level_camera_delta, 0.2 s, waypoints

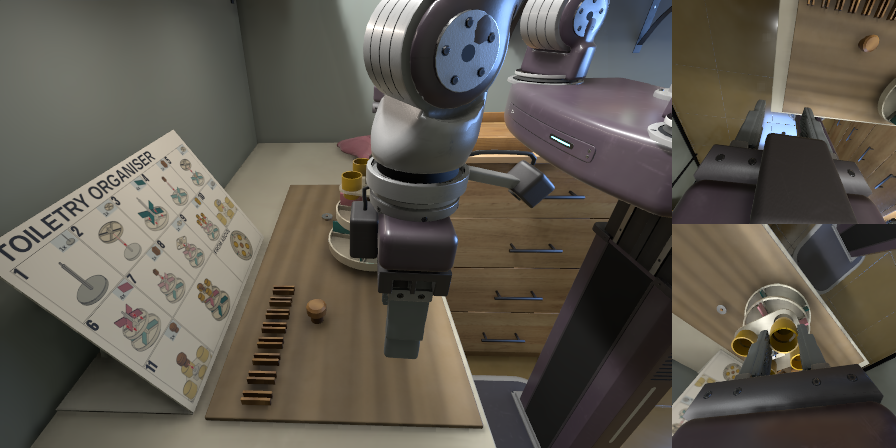R 116 223 622, 0 100 0, 82 0 -57, 38. L 54 239 220, 0 100 0, 9 0 100, 51. Base. Camera 449, -1 52 85, 100 2 0

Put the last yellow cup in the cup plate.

R500508501500500500490 L500499500500499500500 B500500500
